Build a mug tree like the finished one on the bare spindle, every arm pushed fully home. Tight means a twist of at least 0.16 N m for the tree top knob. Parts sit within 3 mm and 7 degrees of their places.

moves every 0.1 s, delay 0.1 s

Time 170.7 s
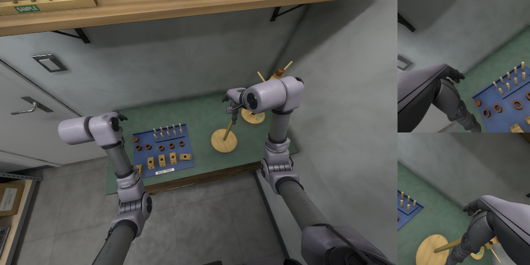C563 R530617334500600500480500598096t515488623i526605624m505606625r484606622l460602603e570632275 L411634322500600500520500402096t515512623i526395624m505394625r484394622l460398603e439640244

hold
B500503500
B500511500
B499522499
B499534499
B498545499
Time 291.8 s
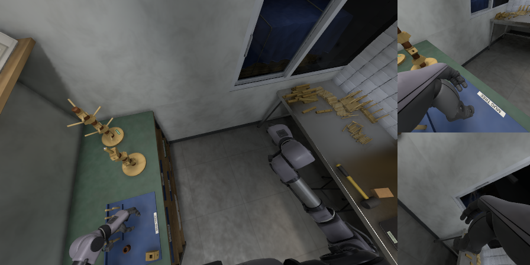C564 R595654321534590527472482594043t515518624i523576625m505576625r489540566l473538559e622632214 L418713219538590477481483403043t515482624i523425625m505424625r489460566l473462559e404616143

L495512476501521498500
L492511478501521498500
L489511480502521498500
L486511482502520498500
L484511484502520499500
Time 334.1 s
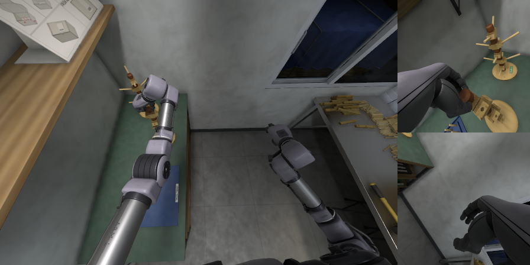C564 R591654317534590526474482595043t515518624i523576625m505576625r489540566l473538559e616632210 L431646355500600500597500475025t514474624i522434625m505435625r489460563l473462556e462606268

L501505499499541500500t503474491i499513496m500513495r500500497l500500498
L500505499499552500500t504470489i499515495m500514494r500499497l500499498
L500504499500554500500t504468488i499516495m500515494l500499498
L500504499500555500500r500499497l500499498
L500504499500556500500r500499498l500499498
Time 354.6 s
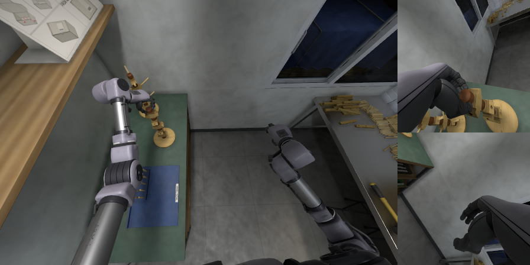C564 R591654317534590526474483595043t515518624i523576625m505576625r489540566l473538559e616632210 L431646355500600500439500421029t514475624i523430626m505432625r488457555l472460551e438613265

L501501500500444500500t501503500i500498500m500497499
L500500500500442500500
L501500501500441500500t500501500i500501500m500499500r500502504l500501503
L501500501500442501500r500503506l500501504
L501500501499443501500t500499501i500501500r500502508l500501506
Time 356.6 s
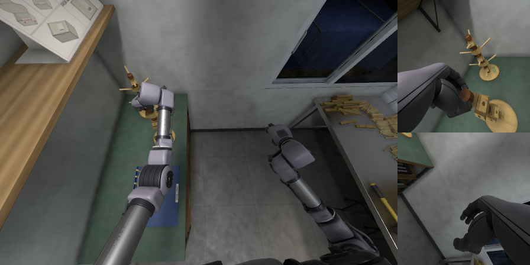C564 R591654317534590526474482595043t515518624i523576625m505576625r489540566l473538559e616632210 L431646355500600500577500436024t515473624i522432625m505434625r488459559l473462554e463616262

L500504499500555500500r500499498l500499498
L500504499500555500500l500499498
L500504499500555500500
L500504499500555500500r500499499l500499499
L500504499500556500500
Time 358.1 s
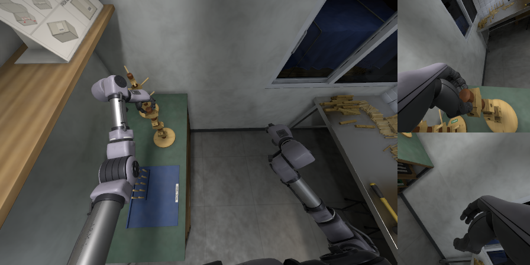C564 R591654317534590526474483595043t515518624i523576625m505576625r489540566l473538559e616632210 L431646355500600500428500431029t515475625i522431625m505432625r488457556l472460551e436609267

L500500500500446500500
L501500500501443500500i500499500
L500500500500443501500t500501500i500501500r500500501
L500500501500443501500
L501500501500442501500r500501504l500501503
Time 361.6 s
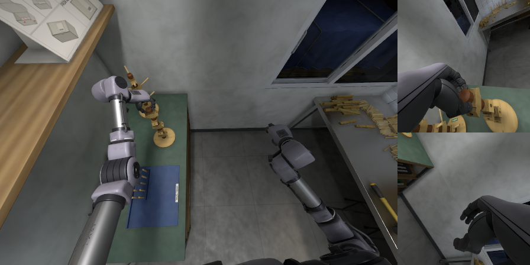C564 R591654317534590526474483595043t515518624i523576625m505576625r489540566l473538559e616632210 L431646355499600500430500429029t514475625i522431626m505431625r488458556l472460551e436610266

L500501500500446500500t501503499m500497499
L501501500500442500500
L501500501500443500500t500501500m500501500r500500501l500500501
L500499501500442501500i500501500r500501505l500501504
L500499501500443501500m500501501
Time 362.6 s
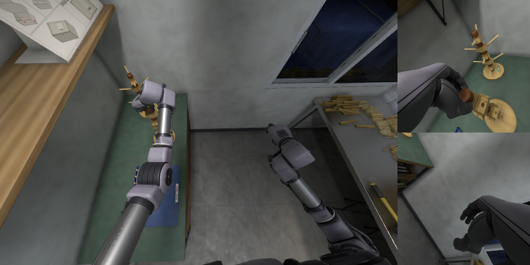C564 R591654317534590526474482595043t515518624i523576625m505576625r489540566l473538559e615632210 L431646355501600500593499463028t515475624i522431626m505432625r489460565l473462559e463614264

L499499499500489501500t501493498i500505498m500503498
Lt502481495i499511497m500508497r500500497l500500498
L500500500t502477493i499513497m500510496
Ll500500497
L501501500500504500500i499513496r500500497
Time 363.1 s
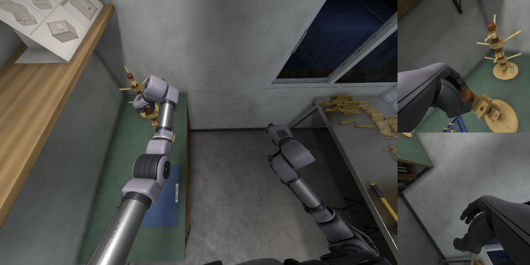C564 R591654317534590526474482595043t515518624i523576625m505576625r489540566l473538559e616632210 L431646355500600500598500479025t515473624i522433626m505434625r489460563l473462558e462606268

L501503500500511500500t503478493l500500498
L501505500500525500500r500500497l500500498
L501504499499540500500t503477492i499514496m500510496r500500497l500500498
L500504498499550500500t503474491i499515496m500512496l500500498
L500504499500555500500t504471489i499517495m500513495r500499497l500499498
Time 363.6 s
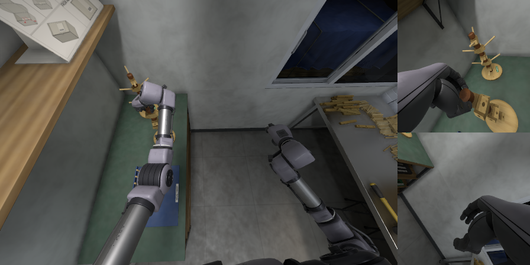C564 R591654317534590526474482595043t515518624i523576625m505576625r489540566l473538559e616632210 L431647355500600500582500442024t515473624i522433625m505434625r489460559l473462554e463615263

L500504499500549500500t504470489i499518495l500499498
L501504499500534500500r500499498l500499498
L501504499500523499500r500499499
L501504499500519499500
L501504499500519500500m500513494r500499499l500499499
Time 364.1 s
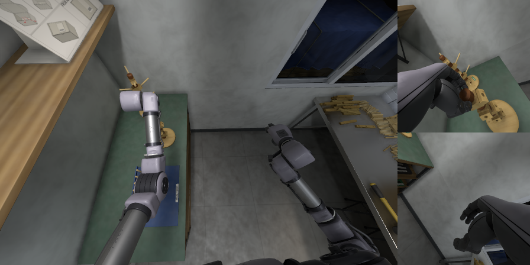C564 R591654317534590526474482595043t515518624i523576625m505576625r489540566l473538559e616632210 L431647355500600501529501404024t515473624i522433626m505435625r488458556l473461552e458623257

L501504499499518500500
L501504499499526499500
L501504499499539499500
L500504499499550500500
L500504499499555500500
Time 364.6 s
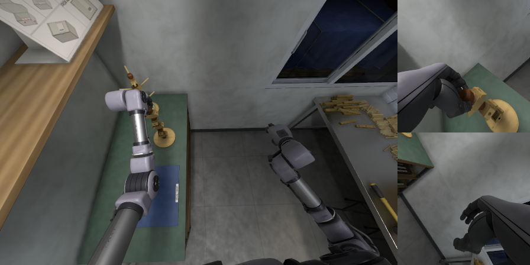C564 R591654317534590526474482595043t515518624i523576625m505576625r489540566l473538559e616632210 L431647355499600500481500402024t515473624i522433626m505435625r488457556l472460551e450623258

L500504498500553499500
L500504498500545499500
L500504499499540499500t504471489m500512495
L500502499499529499500t502486496i499508498m500506498
L501500498500514499500t499500500i500500501m500500501
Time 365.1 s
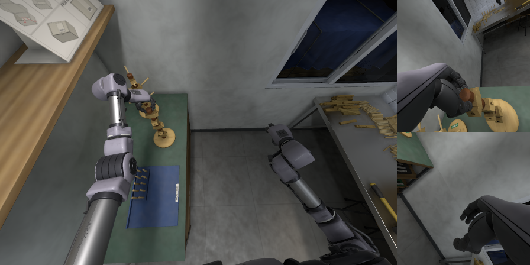C564 R591654317534590526474482595043t515518624i523576625m505576625r489540566l473538559e616632210 L431647355500600500415500447024t515473624i522433626m505435625r488457556l472460551e435605268

L501499498500494500500t500501500i500499500m500499500
L500500499500476500500
L501500499500464500500t500500499i500499499m500499499
L500500499500466500500t500501499m500500499
L500500500500473500500t500503500i500496500m500498499
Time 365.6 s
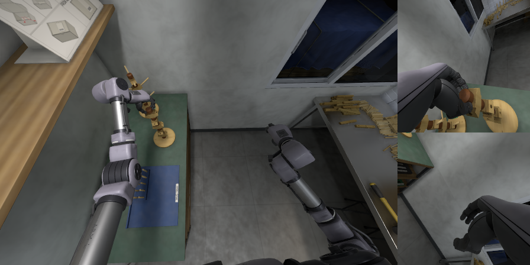C564 R591654317534590526474483595043t515518624i523576625m505576625r489540566l473538559e616632210 L431646355500600500428500430029t515475624i522431626m505432625r488457556l472460551e437611265

L500500500500480500500i500497500m500498499
L500500500500481500500
L500500500500481500500m500499500r500501503l500501503
L500500500500481500500i500501500m500500501r500501505l500501504
L501500500500471500500t500499500m500500501r500501505l500501504
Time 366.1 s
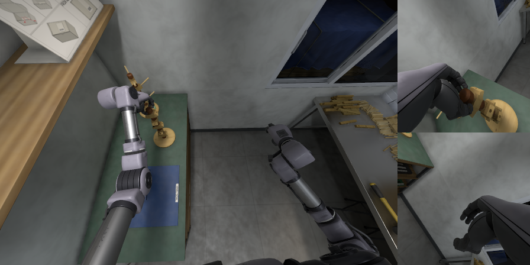C564 R591654317534590526474483595043t515518624i523576625m505576625r489540566l473538559e616632210 L431646355500600500465500406034t514478624i523428626m505429624r488458557l472461552e444620260

L500501500500455501500r500501506l500501505
L501501500499446501500r500501505l500501504
L501500500500443500500r500501504l500501504
L501500501500443501500
L501500501500443501500i500502500r500500502
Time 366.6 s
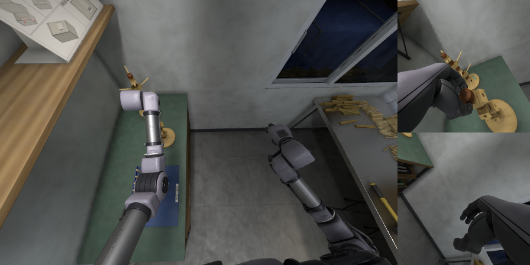C564 R591654317534590526474482595043t515518624i523576625m505576625r489540566l473538559e616632210 L431646354501600500546500411033t515477624i523429626m505429625r489460565l473462559e458623258

L501499501499443501500t500496500i500505500m500504500r500500501
L500500501499445501500i499506500m500505500
L500500500500458501500t500496500i500501500
L500499500500479501500t501499500i500502499m500501500
L500500499500494500500t502487497i499507498m500505498r500500499l500500499
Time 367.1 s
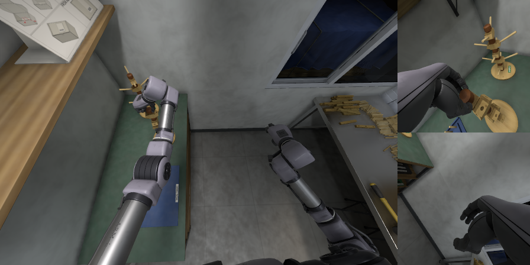C564 R591654317534590526474482595043t515518624i523576625m505576625r489540566l473538559e616632210 L431646355500600500597500478028t514475624i522431626m505433625r489460566l473462559e462607267

Lt503476492i499514496m500510496r500500497l500500497
Lt503470489i499517495m500513494
L500501500500505500500t502480494i499512497m500508497r500500497
L501504500500513500500i499513497r500500497l500500498
L501504499500527500500t502480494l500500498
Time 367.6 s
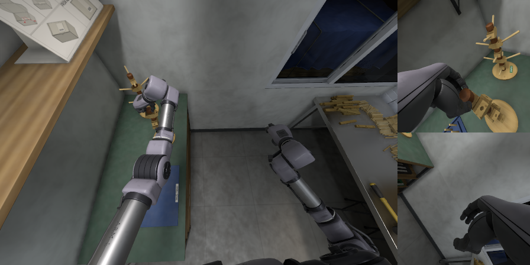C564 R591654317534590526474482595043t515518624i523576625m505576625r489540566l473538559e616632210 L431647355500600500597500475025t514473624i522432625m505434625r489460563l473462557e462606268

L500504499499541500500t503476492i499514496m500509496r500500497l500500498
L500505499499551500500t504473491i499516495m500511496r500499497l500500498
L500504499500554500500t504471489i499517494m500512495l500499498
L500504498500555499500i499516495r500499497l500499498
L500504499500556500500l500499498
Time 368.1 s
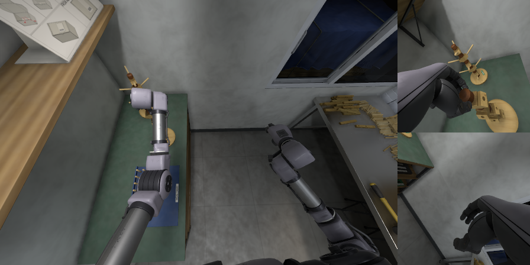C564 R591654317534590526474482595043t515518624i523576625m505576625r489540566l473538559e616632210 L431647355500600500552500415024t514473624i522433625m505434624r488459558l473462553e461621259

L500504499500555500500r500499498
L500504499500556500500
L500504499500556499500i499517495r500499499l500499499
L500504499500555499500
L500504499499551499500
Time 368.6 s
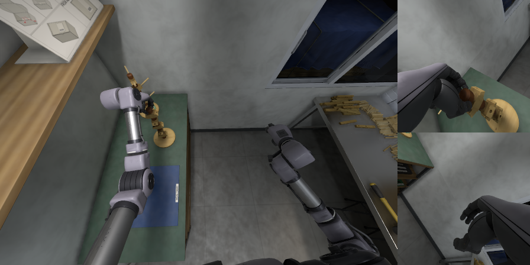C564 R591654317534590526474482595043t515518624i523576625m505576625r489540566l473538559e616632210 L431647355499600500459500409024t515472624i522433625m505434624r488457556l472461551e446621259

L500504499499544499500
L500504499500540499500t503474491i499515496m500510496
L501502499500528499500t501488497i499507498m500505498
L501500498t499500500i500501500m500500501
L501499499500492500500t500501500i500499500m500499500
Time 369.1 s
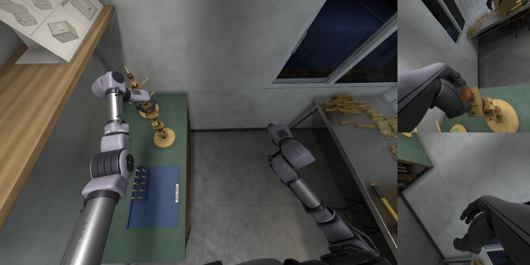C564 R591654317534590526474482595043t515518624i523576625m505576625r489540566l473538559e616632210 L431647355500600500412500452025t515473624i522432625m505434624r488457556l472460551e434601270

L500500499500475500500
L501500499500463500500t501500499i500499499m500499499
L500500499500455500500t501501500i500498500m500499500
L500500500500449500500t501502500i500497500m500498500
L500501500500444500500t500502500i500498500m500499499
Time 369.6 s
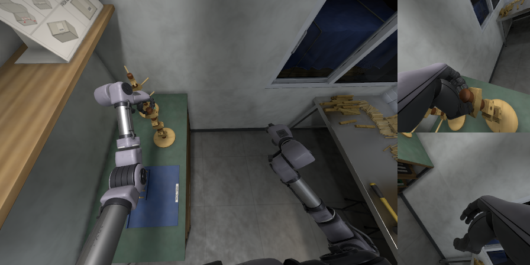C564 R591654317534590526474482595043t515518624i523576625m505576625r489540566l473538559e616632210 L431646355500600500451500413030t515475624i523429625m505431625r488457556l472460551e440616262

L501500500500442500500
L501500500500442500500i500501500
L501500501500443501500r500500501l500500501
L501501501499443501500m500501501r500501503l500501502
L501500501499443501500t500501501i500501500m500499502r500503510l501502508
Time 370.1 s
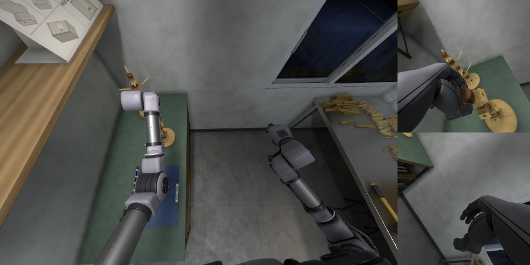C564 R591654317534590526474483595043t515518624i523576625m505576625r489540566l473538559e616632210 L431647354501600500549499413033t515477624i523429625m505430624r488457556l472460551e458623257

L501499501499444501500t500497501i500504500m500502501
L501500502499444501500i500505500m500504501r500501507
L500499501500461501500t500495500i500501500m500505500l500500502
L499499499500481501500t500495500m500505500
Lt501491498i500504499m500504498
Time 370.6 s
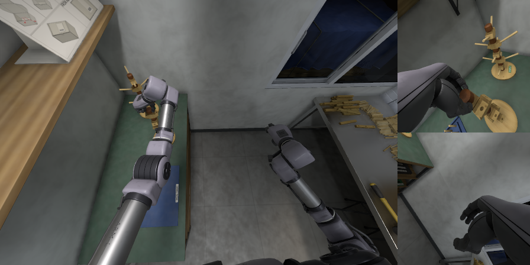C564 R591654317534590526474482595043t515518624i523576625m505576625r489540566l473538559e616632210 L431647355500600500598500478029t514476625i522431626m505433626r489460566l473462559e462607267

Lt502479494i499511497m500508496r500500497l500500498
Lt503477493i499513497m500509496
R493501502499500503500 Lt503477493i499513497m500510496r500500497l500500497
R484502506498501507500 Lr500500497
R470501510497500512500 Lr500500497l500500498
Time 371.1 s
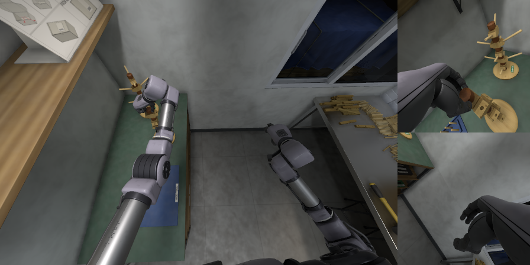C564 R589654317532591525475483595043t515518624i523576625m505576625r489540566l473538559e614633210 L431647354500600500598500480024t515473624i522432625m505435625r489460563l473462557e462606268

R458499514496498516500 Ll500500498
R450497516495496518500 Lr500500497l500500498
R448497517495496518500
R448498518495496518500 Lr500499497l500499498
R448499519495497518500
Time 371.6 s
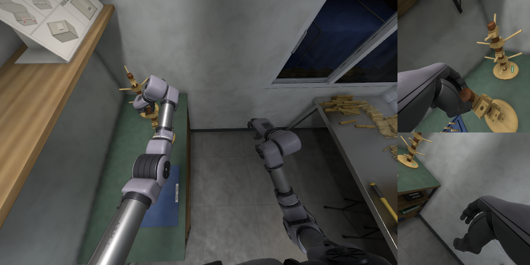C564 R565654325503598519476483595043t515518624i523576625m505576625r489540566l473538559e590648222 L431647354500600500598500480024t515473624i522432626m505435625r489460559l473462554e462606268

R448500519494498517500
R448501518494498517500 Lm500508497r500499499l500499498
R448500518493498517500
R449500518493498516500
R449500518493498515500
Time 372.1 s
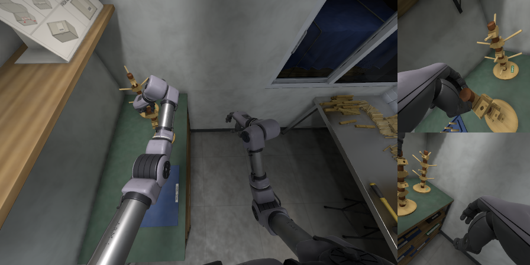C564 R538654334473596507476486596043t515518624i523576625m505576625r489540566l473538559e564651236 L431647354500600500598500480024t515473624i522432626m505435625r488458556l472461551e462606268

R448500517494498515500
R448500517494499515500
R448501518494499515500
R447502518494499516500
R448502518494499516500
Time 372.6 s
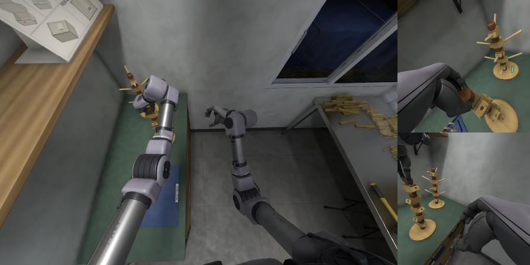C564 R510654343448586495477491597043t515518624i523576625m505576625r489540566l473538559e545647246 L431647354500600500598500480024t515473624i522432626m505435625r488458556l472461551e462606268

R448502517494499515500
R448502517494499515500
R446501516494498515500
R446500515495498515500
R446499515496498514500
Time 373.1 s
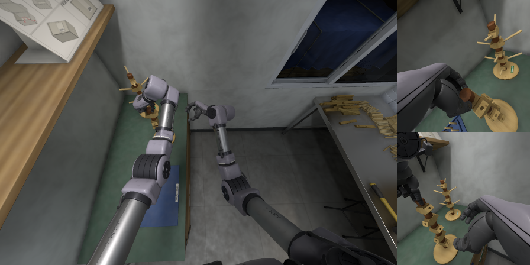C564 R482654351428568485475495597043t515518624i523576625m505576625r489540566l473538559e533640255 L431647354500600500598500480024t515473624i522432626m505435625r488458556l472461551e462606268

R447500514495499513500
R446499512495500513500
R446499510494500514500
R455499507495501511500
R465499505496502508500
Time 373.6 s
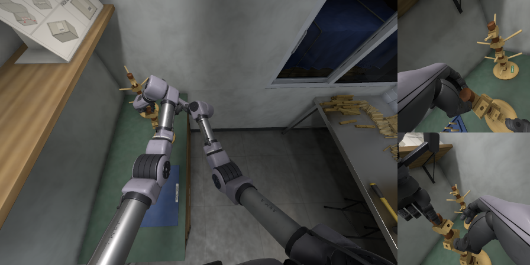C564 R453653357415547477473499596043t515518624i523576625m505576625r489540566l473538559e524629265 L431647354500600500598500480024t515473624i522432626m505435625r488458556l472461551e462606268

R479500502497502505500
R492501501
hold
hold
hold
hold
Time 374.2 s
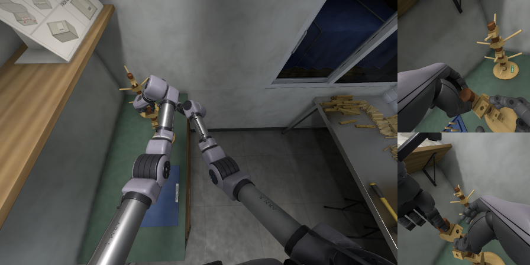C564 R446652358412541477475500597043t515518624i523576625m505576625r489540566l473538559e520623268 L431647354500600500598500480024t515473624i522432626m505435625r488458556l472461551e462606268

hold
R501500501
R501500502
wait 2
R500500500
hold
L500501501500506500500
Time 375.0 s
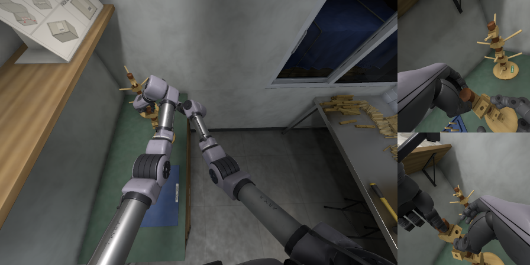C564 R446652358412541477475500597043t515518624i523576625m505576625r489540566l473538559e521623269 L431647354500600500598500480024t515473624i522432626m505435625r488458556l472461551e462606268

L501504500500514500500
L501504499500528500500t503477492i499514496m500508498r500499499l500499500
L501504499500542500500t504474491i499515496m500509497
L500504499500551500500t504471489i499517495m500511496
L500504499500555500500t504469488i499518494m500512495
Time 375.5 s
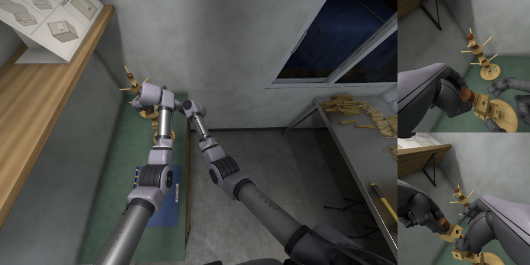C564 R446652358412541477475500597043t515518624i523576625m505576625r489540566l473538559e521623269 L431647355500600500579500439024t515472624i522432626m505435625r488457556l472460551e463616262

L500504499500555500500
L501504499500554500500
L501504499500556500500
L502504499499556499500
L501504499499556499500
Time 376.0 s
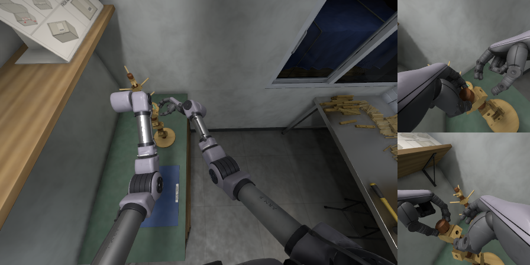C564 R446652358412541477475500597043t515518624i523576625m505576625r489540566l473538559e521623269 L431647355499600500495500400024t514472624i522432625m505435625r488457555l472460551e453624257

L501504499499555499500
L501504498500551499500
L501504498500545499500
L501504498499540499500t504475492i499515496m500510497
L501501498499525499500t501490498i500506499m500504499
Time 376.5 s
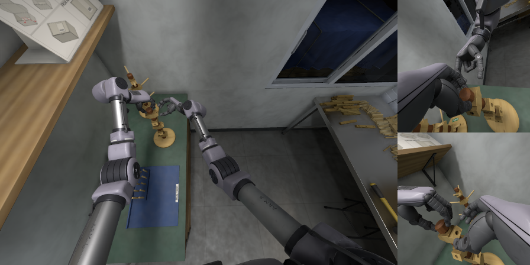C564 R446652358412541477475500597043t515518624i523576625m505576625r489540566l473538559e521623269 L431647355499600501420500440024t514472624i522432625m505435625r488457555l472460551e436610266

L502499497499509499500t500501500i500499500m500499500
L502499498499488500500
L501500499500472500500i500499500m500499500
L501501499500461500500t500500499m500499500
L501500499500453500500t501502500i500498500m500498500
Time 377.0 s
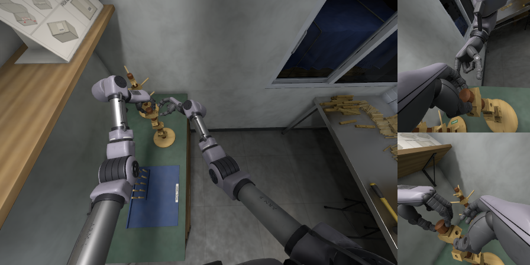C564 R446652358412541477475500597043t515518624i523576625m505576625r489540566l473538559e521623269 L431647354500600500427500432028t514475624i523430626m505432626r488457555l472460551e436609267

L500500500500447500500t501503500i500497500m500498499
L500500500500443500500m500498499
L500500500500443500500i500499500m500499499
L500500501500442501500i500501500
L501500501500442501500i500502500m500501500
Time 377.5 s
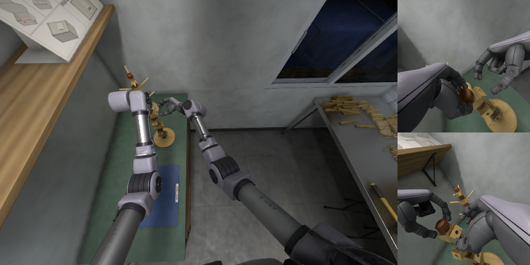C564 R446652358412541477475500597043t515518624i523576625m505576625r489540566l473538559e521623269 L431647354501600500513500401034t515477624i523428626m505429625r488457555l472460551e452624258

L501500501500443501500t500501500r500502504l500501503
L501500501499442501500t500498500i500502500r500503511l501503508
L501500501499443501500t500495500i499505500m500504501
L501499501499447501500i500502499
L500499500500464501500t500496500m500505500l500500502
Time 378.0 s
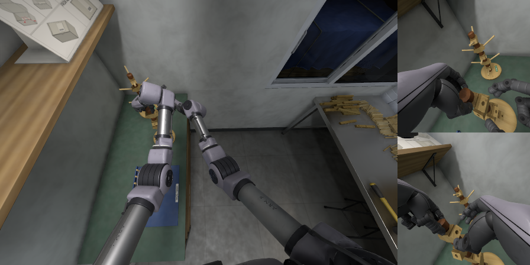C564 R446652358412541477475500597043t515518624i523576625m505576625r489540566l473538559e521623269 L431647354501600500590499457029t515475624i522430626m505431626r489460565l473463558e463615263

L499499500500484501500i500504499m500502499
Lt502485496i499510498m500507497r500500498l500499499
Lt503477493i499514497m500510496r500500497l500500497
Li499512497
R497503499500501503500 L501502500500507500500i499513497r500500497l500500498
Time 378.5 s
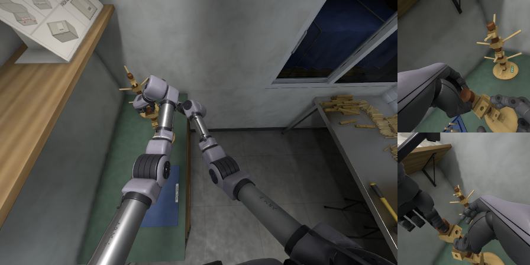C564 R446652358412541477475500597043t515518624i523576625m505576625r489540566l473538559e521623269 L431647354500600500598500479025t515473624i522432625m505435625r489460564l473462557e462606268

R494506498499502506500 L501504500500516500500r500500497l500500498
R492510497498503508500 L501505499500531500500l500500498
R490510498497504510500 L500505499499545500500t503475491i499514496m500510496r500500497l500500498
R487510497498503507500 L500505498499553500500t503472490i499516496m500511496l500499498
R484508496499502503500 L500505498500555500500t504470488i499517495m500512495r500499497l500499498
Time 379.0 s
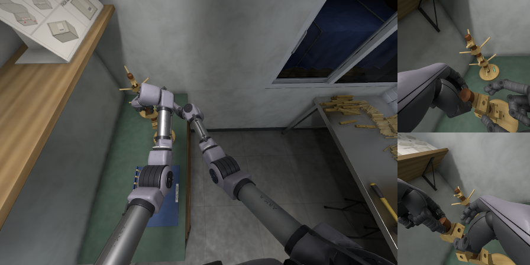C564 R442656357406529480480500598043t515518624i523576625m505576625r489540566l473538559e521623269 L431647355500600500577500436024t515473624i522432625m505435625r489460560l473462554e463616262

R482505496500501501500 L500505499500556500500r500499497l500499498
R484505496t500501500i500499500m500499500 L500505499500555500500l500499498
R490503498t500505500i500496500m500495500 L500504499500556499500m500513495r500499498
Ri500495500 L500504499499556499500
R500501499m500495500 L500504499499556500500
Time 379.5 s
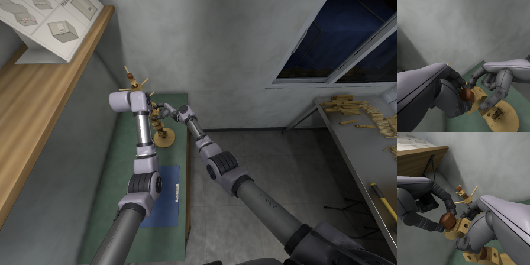C564 R435658356406527482481500598038t515520624i523574625m505573625r489540566l473538559e518618272 L431647355499600500491500400024t515472624i522432625m505435625r488458556l472461552e452624257

Rt500504500i500496500m500495500 L500504499500554500500r500499499l500499499
R500500499t500500501i500496500m500495500 L500504499500548499500
R500500500t500498500i500496500m500500501 L500504499499543499500
Ri500496500m500501500 L500504499499537499500t503476492i499514496m500510496
Ri500496500 L500502498499524499500t501490498i500505499m500504499
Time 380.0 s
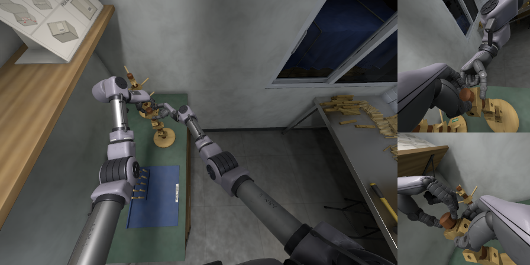C564 R435658356406528482481500598033t515520625i522568625m505569626r489540566l473538559e518618272 L431647355499600501420500440024t515472624i522432625m505435625r488457555l472460551e436609266

Rt500508499i500498500m500496499 L500500498500508500500t499500500i500499500m500499500
Rt501520496i500494498m500490497r500501498l500500498 L501500498500489500500t500501500
Rt503531491i499488496m500485495r500500497 L501500499500472500500i500499500m500499500
Rt503532490i499485495m500485494l500500497 L500500499500461500500t501500500
Ri499484495m500484494r500500497 L500500499500453500500t501502500i500498500m500499500
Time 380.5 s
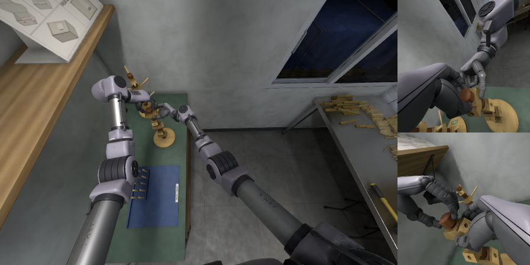C564 R435658356406528481481500598028t515524624i522567625m505567625r489540563l473538557e518618272 L431647355500600500427500432029t514475624i523430626m505432625r488457555l472460551e436608267

Rr500500497l500500498 L501501500500447500500t500503500i500497500m500498500
Rl500500498 L501501500500443500500m500497499
Rr500500497l500500498 L501500500500443500500t500501500i500499500
L501500500500443500500t500501500i500501500m500499500r500501504l500501503
Rt504531489r500501497l500501498 L501500501499442501500i500502500r500501505l500501504
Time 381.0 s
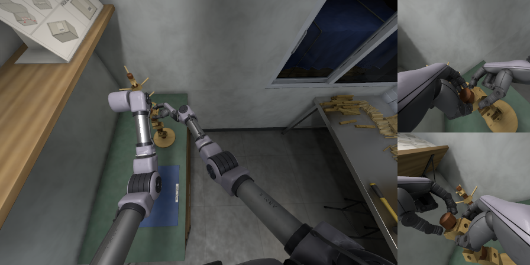C564 R435658356406528481481500598028t514524624i522567625m505567625r489540559l473538554e518618272 L431647354501600500514500401034t515477624i523427626m505429624r488457555l472460551e452624257

L501500501499443501500r500501505l500501504
L501499501500443501500t500499500i500502500m500501500r500502508l501502507
Rr500501499l500501498 L501500501500443501500t500496500i500505500m500504500
L501500501499447501500i499506500m500505500
L500499501499463501500t500496500i499506500l500500501
